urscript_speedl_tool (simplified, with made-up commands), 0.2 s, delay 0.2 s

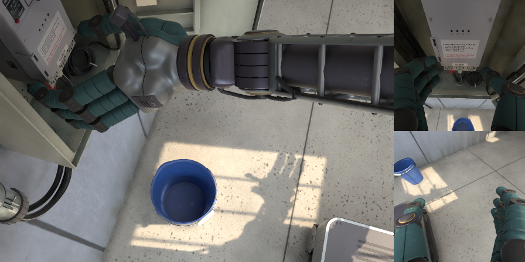R 949 1321 469, -65 58 49, 67 13 73, 202, tips 0 -119 232, 37 116 235, 0 116 235, -37 116 235. L -216 581 370, -90 38 23, 25 1 97, 130, tips 0 81 232, 37 -77 235, 0 -77 235, -37 -77 235. Camera 1822, 1 92 38, 100 -1 0

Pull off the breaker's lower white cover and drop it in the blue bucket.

right: speedl(in_tool([0.000, 0.000, 0.000, 0.00, 0.00, 0.00]), a=5)
right: rq_move(0)
right: set_thumb([0.000, 0.000, 0.000])
right: set_index([0.000, 0.000, 0.000])
right: set_middle([0.000, 0.000, 0.000])
right: set_ring([0.000, 0.000, 0.000])
left: speedl(in_tool([0.009, -0.002, 0.019, 0.00, 0.00, 0.00]), a=5)
left: rq_move(91)
left: set_thumb([0.000, 0.000, 0.000])
left: set_index([0.000, 0.000, 0.000])
left: set_middle([0.000, 0.000, 0.000])
left: set_ring([0.000, 0.000, 0.000])
